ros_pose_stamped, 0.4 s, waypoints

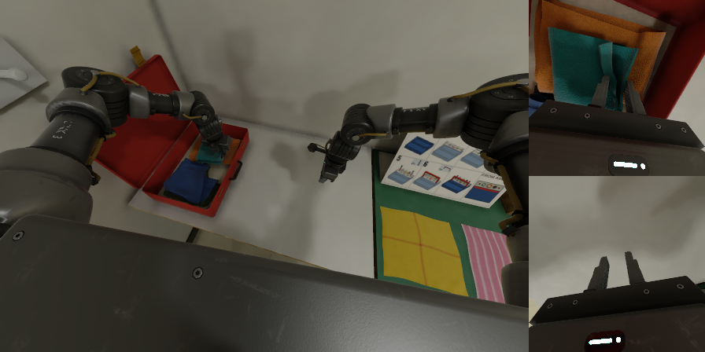R 527 -152 897, 11 3 -99, 98 -17 10, 30. L 613 301 861, 28 7 -96, 0 -100 -7, 28. Base. Head 10 58. Camera 118 12 1498, 52 9 -85, 17 -98 0
right_pose: {position: {x: 0.5269, y: -0.1523, z: 0.8967}, orientation: {x: 0.763, y: 0.643, z: 0.050, w: 0.026}}
right_gripper: {position: 0.0296}
left_pose: {position: {x: 0.6133, y: 0.3009, z: 0.8606}, orientation: {x: -0.990, y: 0.004, z: -0.140, w: 0.035}}
left_gripper: {position: 0.0276}
base: {forward: 0.0000, left: 0.0000, turn_left: 0.000}
head: {pan: 0.175, tilt: 1.013}

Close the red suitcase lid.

right_pose: {position: {x: 0.5271, y: -0.1523, z: 0.8966}, orientation: {x: 0.764, y: 0.643, z: 0.050, w: 0.026}}
left_pose: {position: {x: 0.6134, y: 0.2859, z: 0.8622}, orientation: {x: -0.990, y: 0.003, z: -0.140, w: 0.035}}
base: {forward: -0.0001, left: 0.0000, turn_left: 0.000}
